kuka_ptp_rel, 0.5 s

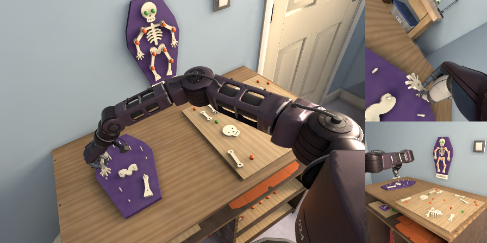R joints 94 42 -108 65 97 -38 -16, 663 -250 76, 12 -17 -98, 82 57 0, 2, tips 12 29 105, 13 50 105, 6 37 60, -8 34 53, -18 33 48. Torso joints 607. Base. Camera 275 127 640, 16 -70 -69, -99 -10 -13

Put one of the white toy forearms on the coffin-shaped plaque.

PTP_REL {A1 -0.16, A2 -0.36, A3 0.08, A4 -0.53, A5 0.18, A6 -0.08, A7 -0.24}
GRIP(0.1)
SET_base({forward 14.6, left 10.2, turn_left -0.02})
